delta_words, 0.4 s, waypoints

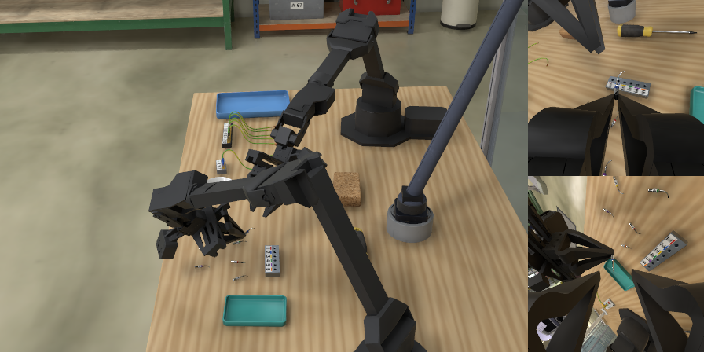R -28 802 1149, -38 72 -58, 65 65 38, 36. L -75 845 1119, 65 66 36, 29 22 -93, 4. Camera 930, -2 53 85, 100 3 0

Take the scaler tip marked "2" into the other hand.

R down 2 near 2 tipaway 0 L up 2 away 2 tipright 1 close 4
